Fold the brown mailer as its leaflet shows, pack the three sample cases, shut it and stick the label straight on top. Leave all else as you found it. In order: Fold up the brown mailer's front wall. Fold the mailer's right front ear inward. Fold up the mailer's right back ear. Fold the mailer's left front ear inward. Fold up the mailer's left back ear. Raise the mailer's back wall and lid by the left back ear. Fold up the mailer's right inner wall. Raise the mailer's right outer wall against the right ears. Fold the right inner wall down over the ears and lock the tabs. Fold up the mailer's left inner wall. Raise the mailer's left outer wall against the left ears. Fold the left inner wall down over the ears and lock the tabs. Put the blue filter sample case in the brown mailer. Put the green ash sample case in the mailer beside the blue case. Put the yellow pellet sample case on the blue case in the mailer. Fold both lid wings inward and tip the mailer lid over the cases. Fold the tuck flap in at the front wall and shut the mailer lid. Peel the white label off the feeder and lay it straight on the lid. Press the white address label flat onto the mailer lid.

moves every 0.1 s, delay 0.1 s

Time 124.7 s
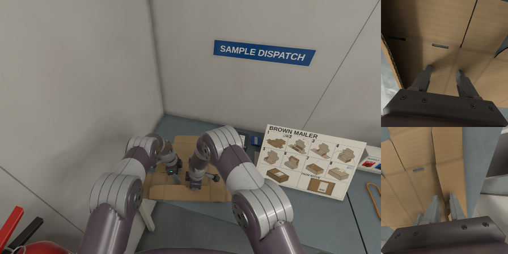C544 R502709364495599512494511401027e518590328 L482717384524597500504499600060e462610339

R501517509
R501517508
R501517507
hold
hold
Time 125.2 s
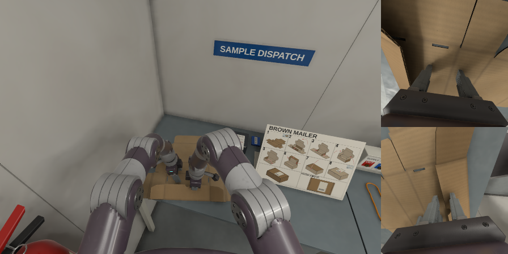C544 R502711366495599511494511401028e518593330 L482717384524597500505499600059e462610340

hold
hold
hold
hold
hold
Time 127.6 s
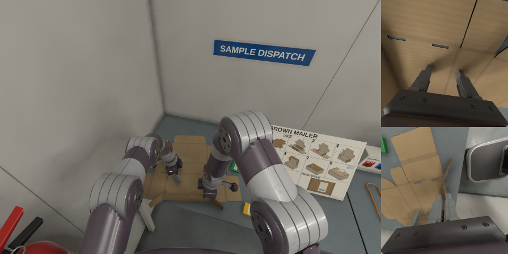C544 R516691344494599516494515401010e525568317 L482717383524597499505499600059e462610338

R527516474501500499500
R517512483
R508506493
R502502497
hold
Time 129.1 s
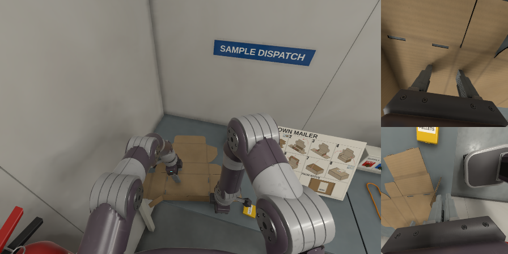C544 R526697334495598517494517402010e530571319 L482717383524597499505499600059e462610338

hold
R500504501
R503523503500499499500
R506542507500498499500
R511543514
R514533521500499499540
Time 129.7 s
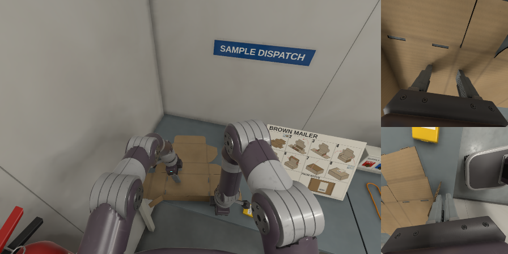C544 R528709336496599516496516401010e530580324 L482717383524597499505499600059e462610338

R508518527497500498540
R499517530492500498540 L501512497
R481502523489500499529
R464497516489500498500
R454497510492499498500
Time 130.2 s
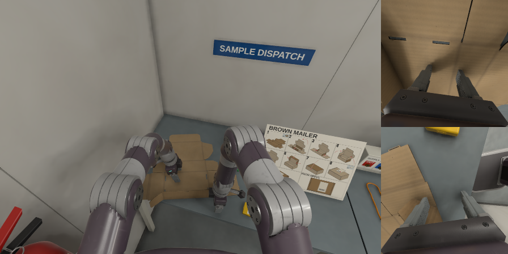C544 R526715348498600505496505400078e531590329 L481717383523597499505499600060e461610338

R456499506497498499463
R500501499499500500500 L500500501500500500500
R501501497499500500513
hold
hold
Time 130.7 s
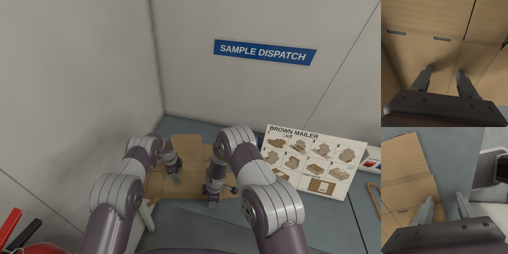C544 R522715348500600501495501400070e527591328 L481716383522597499506500600060e462609337

hold
R500499499
hold
R500499500500500500503
R499499503499497499500 L500503498
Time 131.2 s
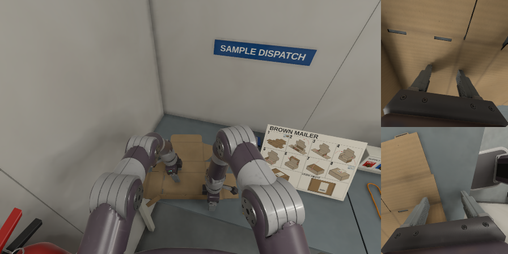C544 R522715347500600501495501400079e527590328 L481717383523597499506500600060e462609337

R497498505499495499500 L500506498
R490498507 L500509498
R483500507 L500512498
R481501506
R481501504499500500497
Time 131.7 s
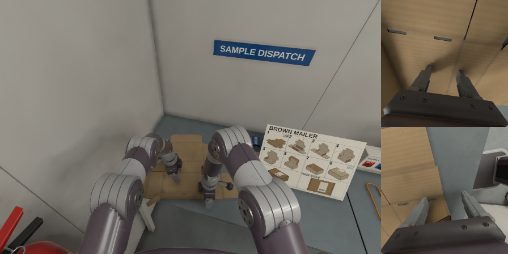C544 R517715352501600500499500400080e524591329 L481717384522597499505500600060e462610339

R481500503
R482500502500500500461
R487500504
R493500504
hold
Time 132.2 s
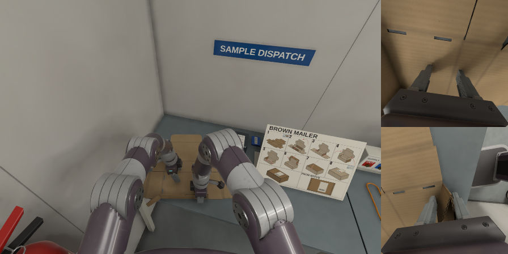C544 R508715353501600500499500400040e518593328 L481717384522597499505500600060e462610339

hold
hold
R499500501500500501490
R499500501500500500490
R500500501500500500490
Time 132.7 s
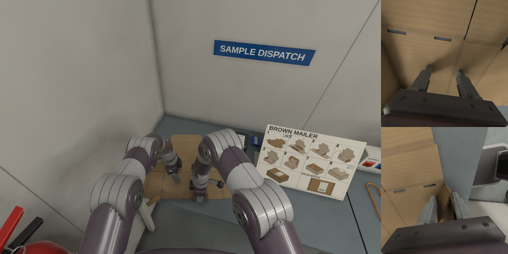C544 R508714354500600500499500400040e518593328 L481717384522597499505500600060e462610339

hold
R500500500
R500500500499500500490
R500500500499500500490
R500500501500500500490
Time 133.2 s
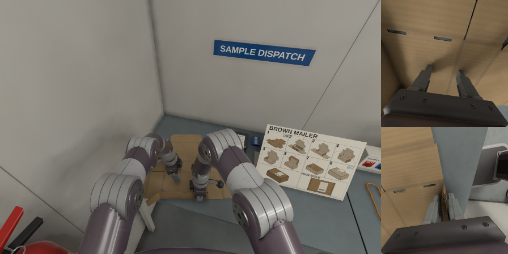C544 R508714353500600500499500400020e518593328 L481717384522597499505500600060e462610339

R500500501500500500490
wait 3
R500500501500499500495
hold
hold
R500500501500499500540
R500500501500499500540
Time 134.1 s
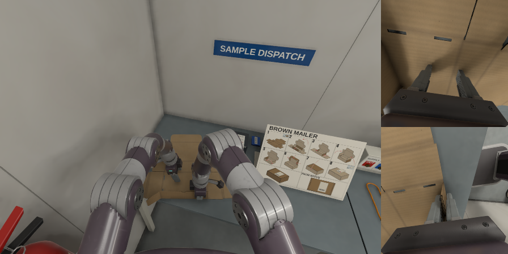C544 R508714353500600500499500400014e518593328 L481717384522597499505500600060e462610339

R500500501500500500540
R500500501500500500540
R500501500500500500537
hold
R500500500
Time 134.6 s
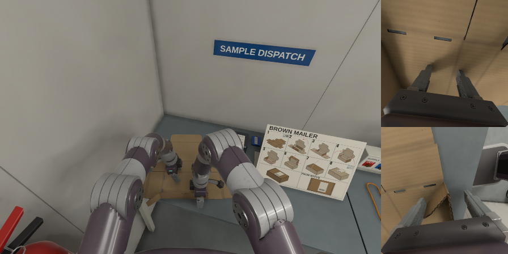C544 R508714353500600500499500400093e518593328 L481717384522597499505500600060e462610339

hold
R500499509
R500498524
R500485526
R499464512
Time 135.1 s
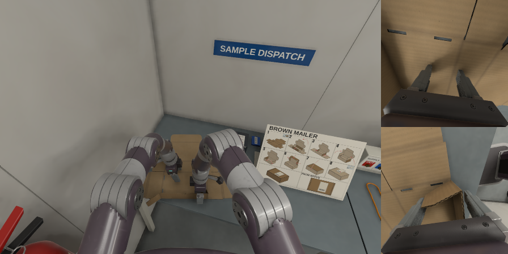C544 R508713359500600500499500400093e519594329 L481717384522597499505500600060e462610339

R500453500500501500500
R501455499500503500500
R503470505500507500500
R506489511499513500500
R509502515499518500468
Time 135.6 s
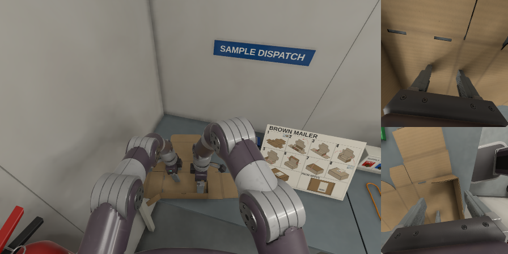C544 R509694362500600501492501400093e522579325 L481717384522597499505500600060e462610339

R509506516499519501500
R509506516500519501500
R509506515500519500500
R509506515500518500500
R509506516500518501500
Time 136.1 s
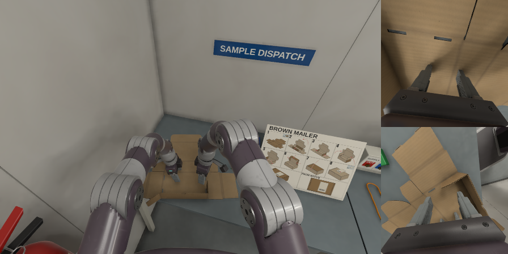C544 R514697370499600500458499409061e526584329 L481717384522597499505500600060e462610338

R508506516500519501500
R508505516500519500500
R509506515500518500500
R509506515500518501500
R509506516500519501500
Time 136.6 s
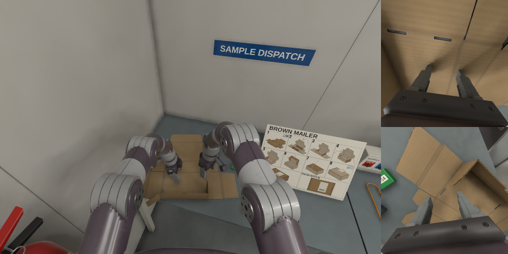C544 R519700378497600500430498429061e530591332 L481717384522597499505500600060e462610338

R509505516500519500500
R509506515499518500500
R508506516499518501500
R508506516500518501500
R509506515500519500500
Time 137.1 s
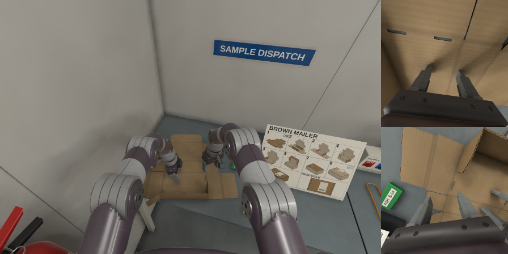C544 R523703386496600499410496457061e534599335 L481717384522597499505500600060e462610338

R509506516500519500500
R508506516499518501500
R508505515499518501500
R507505513500519500500
R505504510500514500500
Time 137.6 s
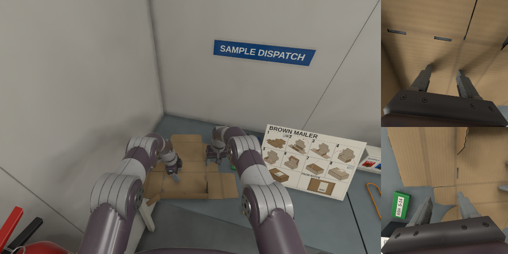C544 R528706394494600499401494491061e537608338 L481717384522597499505500600060e462610338

R503503506500507500500
R502501504
hold
R500501501
R500501501
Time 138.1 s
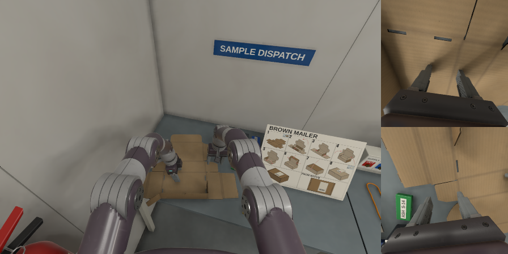C544 R530707396494600500400494501061e539613338 L481717384522597499505500600060e462610338

hold
hold
hold
R499519501
R498536501
R498533500
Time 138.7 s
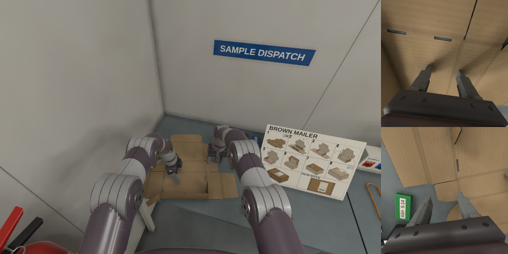C544 R530709397494600500400494501061e539616338 L481717384522597499505500600060e462610339

R497518501
R495507501
R493503501
R492503501 L500512498
R491502501500499502500
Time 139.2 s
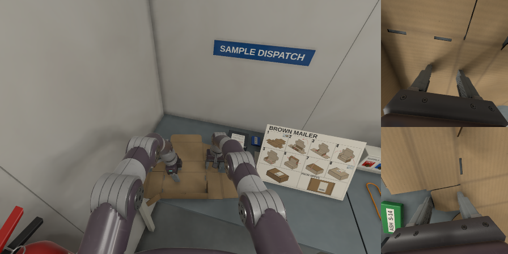C544 R528718397495600500400495501061e538627337 L481717384522598499505500600060e462610339

R493499500500499504500
R494495500500499506500
R494492500500500509500
R494491500500500511500
R493489500500500512500
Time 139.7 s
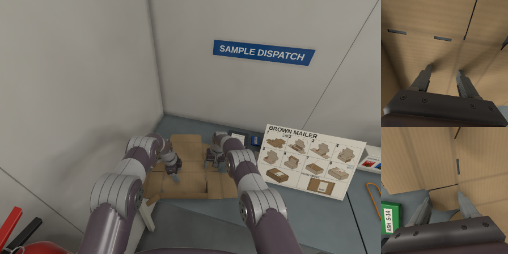C544 R527716397489599501401489500063e538624338 L481717384522598499505500600060e461610338

R492485500499500512500
R490484500499500509500
R488484499500499506500
R485485499
R482487499499500501486
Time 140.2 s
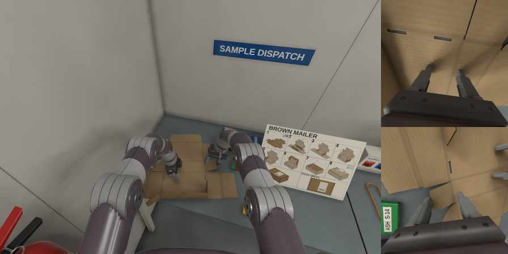C544 R525709397475597501403475500062e542617339 L480717384522598499505500600060e461610339

R480492499500500494500
R478498499502500488482
R474505499503500485500
R472510499503500486485
R474515499503500492500
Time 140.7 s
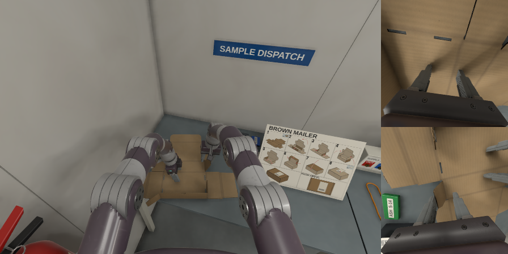C544 R518702398492600504400492500041e532609338 L481717385522598499505499600060e462611339

R478521499
R482526499
R484530499
R488534499
R489527503
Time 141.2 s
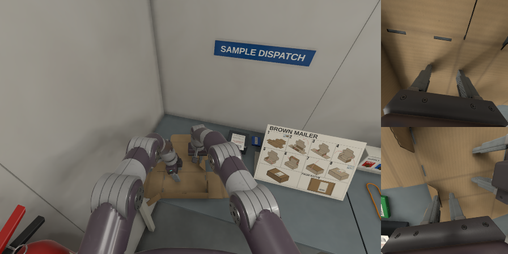C544 R506706397500600506400500500026e524617336 L482717385523597499505499600060e463611339

R490517502
R493513501
R497508500
hold
hold
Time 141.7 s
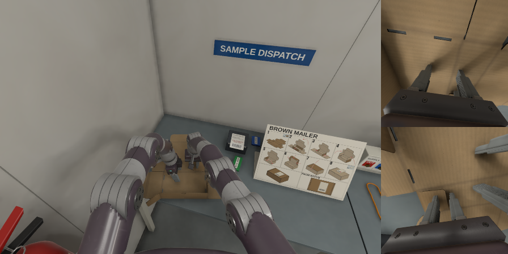C544 R502716397499600506400499500026e522631333 L481717384522597499505500600060e462610338

R500500501
hold
hold
R505478501500500500510 L500489497500498499500
R510457500 L497468494500496498500
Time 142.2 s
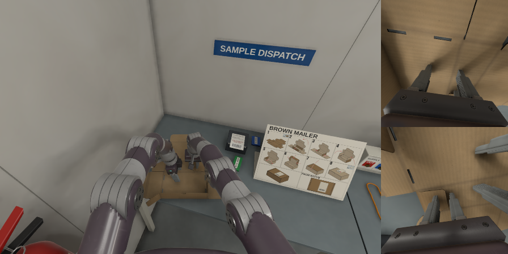C544 R502716397499600507400499500026e522631333 L481717384522598499505500600060e462610338

R518449495 L486457489502496500500
R522456486 L475463477504497503500
R512470473498500500500 L467470470505499507500
R497487463497500499530 L463476467506499510460
R489506462496500499500 L464483466505499512460
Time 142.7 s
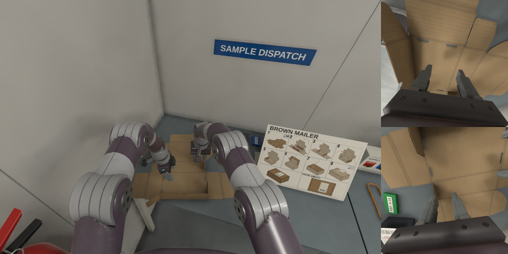C544 R509696391498600506400498500036e525599333 L472700375519598505500495600060e458588331

R489520466496500499500 L469488464504499513460
R490528470497500499500 L479493463503499510483
R492530474497500499500 L487497462503500505500
R495535483 L491500461503500502500
R499537493e497520502 L493502460502500501500e497495483
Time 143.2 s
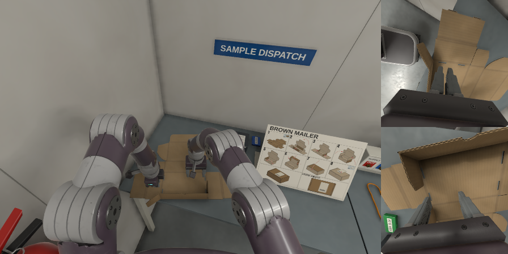C544 R503706374500600501400500500066e520597329 L458695356502599514500486599010e456574321

R500529499e498515506 L495503462502500501500e497501471
R501517500 L495503466502500500500
R501510499 L497502477
R501509499 L499501489
R501509499 L499501497
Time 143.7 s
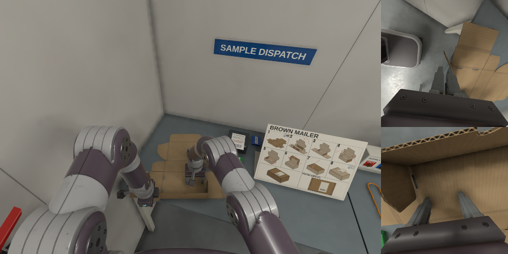C544 R503717374500600500400500500066e519606333 L456696340501598518500482598010e455572310

L499501499
R501509499 Le499504489
Le500504488
Le500504488
Le500504488
Le500504488
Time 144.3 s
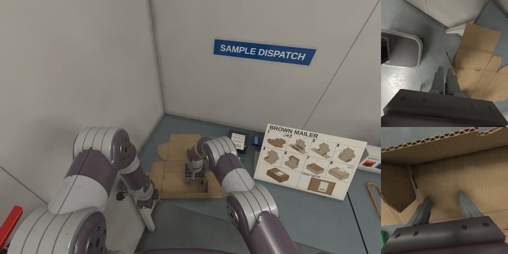C544 R503717374500600500400500500066e519606333 L455696339501598518500482598010e454573311

Le500504488
L501500502
L501501503
Le500504489
Le500504487
Le500504486
Le500504486
hold
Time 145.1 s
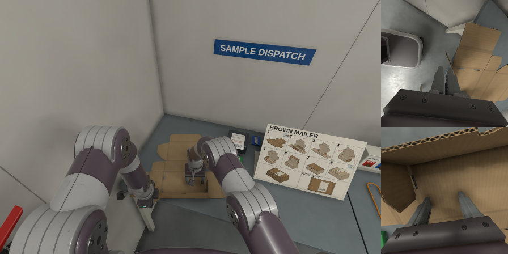C544 R503717374500600500400500500066e519606333 L455696340501598518500482598010e454573312

hold
R501511499 L498523500e499518515
R501513499e498510500 L495544502500501501500e498539525
L491544509
L489531517500500501540
L488517521500500501540
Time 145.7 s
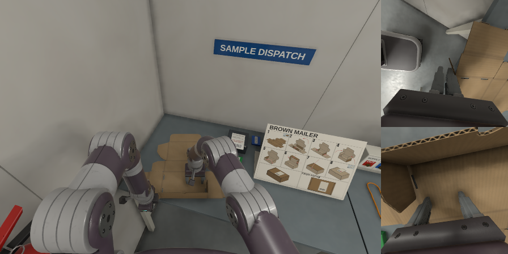C544 R503717375500600501400500500066e518606334 L453711342500599517501483599010e453585319

L491507520500500501540
L498502515498500500534
L505501511496500500527
L511500509492500500500e508501511
Re499510500 L517498510490500500496e512500513
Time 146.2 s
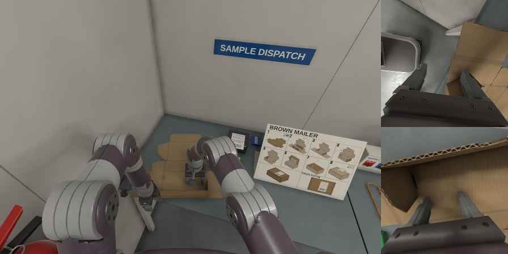C544 R503717375500600501400500500066e519606334 L451714350500599513501487599082e451591324

L524498509491500500500
L529499507493500499500
L535499505
L537500504499500500462
L526500504
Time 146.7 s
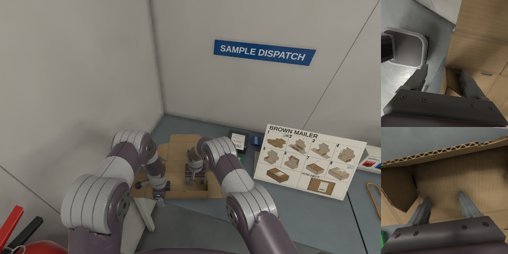C544 R503718375500600500400500500066e519607334 L466714353500600501500499600064e461592328

L512500505
L504500504
hold
hold
L500501501500500500470
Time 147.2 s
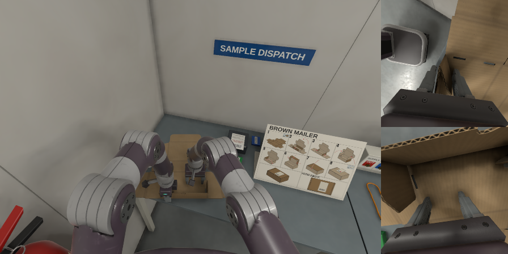C544 R503718375500600500400500500066e518607334 L471714354500600501500499600040e466593328

hold
hold
L500500501
hold
L500500501499500500495
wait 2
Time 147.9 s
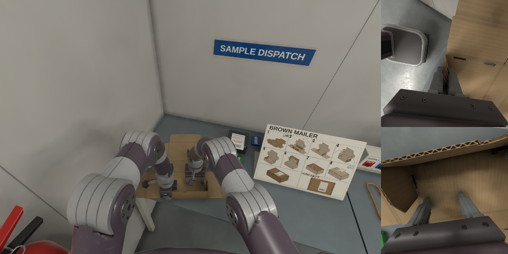C544 R503718375500600500400500500066e518607334 L471714354500600501500499600014e466593328

L500500501500501500540
L500500501500501500540
L500500501500500500540
L500501501500500500538
hold
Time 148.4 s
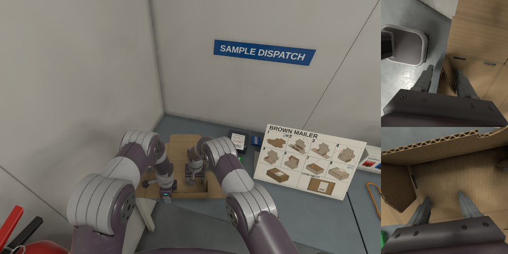C544 R503718375500600500400500500066e518607334 L471714354500600501500499600055e466593328

hold
L500500504
L500498517
L500493528
L500475520
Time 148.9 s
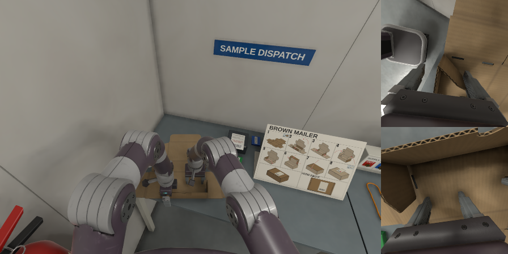C544 R503718375500600501400500500066e518607334 L471713357500600501500499600092e466593329

L500457505
L499452500500498499500
L498459503499495499500
L494476510499489500500
L491492516499483500468
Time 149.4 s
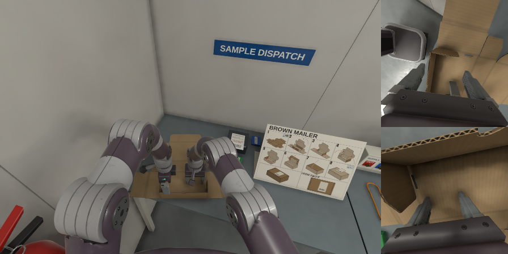C544 R503718375500600501400500500066e518607334 L471694362501600501497499600092e463579325

L490500518499481499500
L490501518499481499500
L490500519500480500500
L490500518500480500500
L491501518500481499500
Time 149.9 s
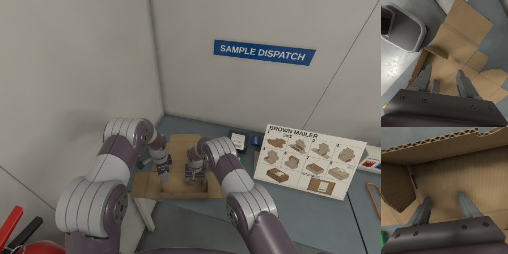C544 R503718375500600500400500500066e519607334 L465692370502600500464501593060e460581327

L491503517499481499500
L491504518499481499500
L491505517500482500500
L491506516500482500500
L492507516500482499500
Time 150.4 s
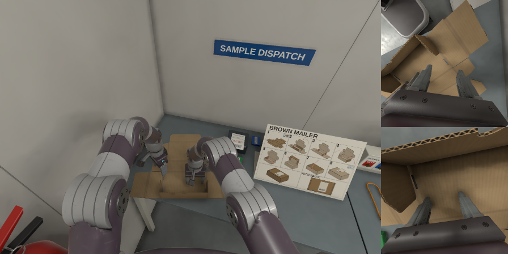C544 R503718374500600500400500500066e519607334 L461693378503600500436502577060e456586332

L492508516499482499500
L492510515499482499500
L492511514500482500500
L492510515500482500500
L493510515499482499500
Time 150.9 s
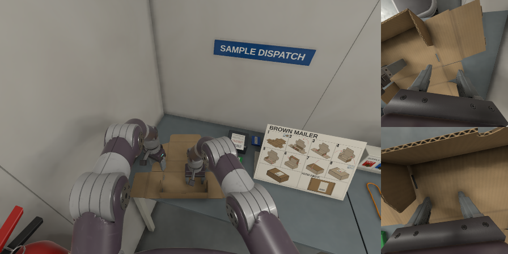C544 R503718374500600500400500500066e519607334 L456698386504600500412504548060e453594336

L493511515499482499500
L492512514500482500500
L492511514500482500500
L494509513499482499500
L495508511499484499500
